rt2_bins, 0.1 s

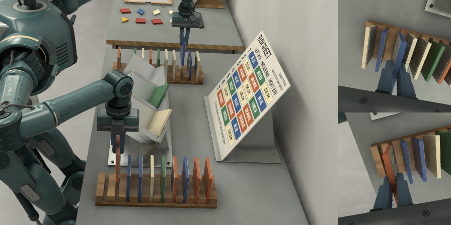R 325 -365 167, 1 0 -100, 100 1 1, 9. L 553 374 168, 0 0 -100, -100 -1 0, 9. Base. Camera 376 -1442 982, 6 84 -54, 100 -3 7

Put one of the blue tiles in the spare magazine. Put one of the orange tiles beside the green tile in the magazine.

0 128 136 133 132 133 128 254 128 124 134 123 132 126 255 128 128 128
